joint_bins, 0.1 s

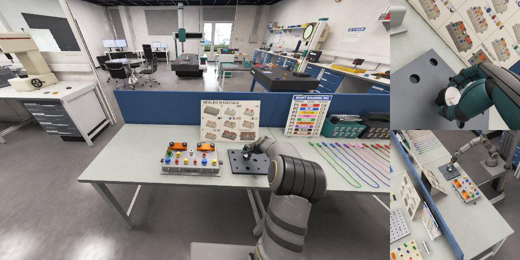R joints 17 29 0 94 28 24 -40, 581 -117 56, 0 0 -100, 100 1 0, 33, tips 13 15 104, 21 59 105, 6 61 105. Torso joints 511. Base. Camera 27 163 639, 81 4 -59, 5 -100 0

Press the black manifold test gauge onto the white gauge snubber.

118 122 123 131 122 129 139 56 128 128 128 128 128 128 128 128 128 128 128 128 128
